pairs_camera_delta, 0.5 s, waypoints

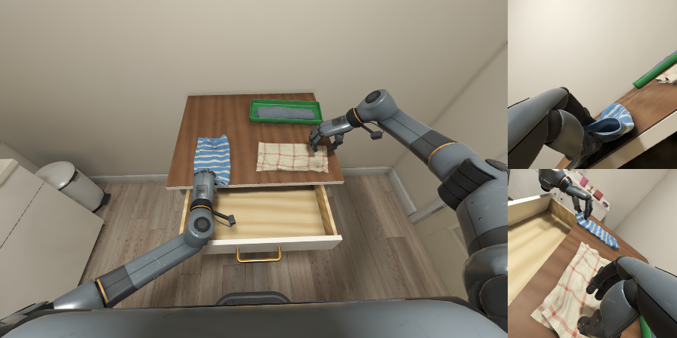R 256 -79 760, -4 57 82, -99 -11 3, 36, tips 17 20 123, 26 73 124, 6 73 124, -15 73 121. L -151 33 733, -6 -16 98, 6 98 16, 0, tips 16 -37 124, 24 -50 125, 6 -49 125, -13 -48 121. Base. Head -2 54. Camera 1441, 0 -59 -81

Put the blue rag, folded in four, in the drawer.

R: position x=+0 y=+0 z=+0 grip=-1 thumb thumb_x=+0 thumb_y=+0 thumb_z=+0 index index_x=+0 index_y=+1 index_z=+0 middle middle_x=+0 middle_y=+0 middle_z=+0 ring ring_x=+0 ring_y=-1 ring_z=+0 | L: position x=-1 y=-126 z=-103 rotation rx=-30.9 ry=+6.1 rz=+8.9 thumb thumb_x=+3 thumb_y=-22 thumb_z=-8 index index_x=-1 index_y=+13 index_z=-6 middle middle_x=+0 middle_y=+8 middle_z=-4 ring ring_x=+0 ring_y=+0 ring_z=+0 | base forward=+0 left=+0 turn_left=+0.0 | head pan=-0.1 tilt=+0.0
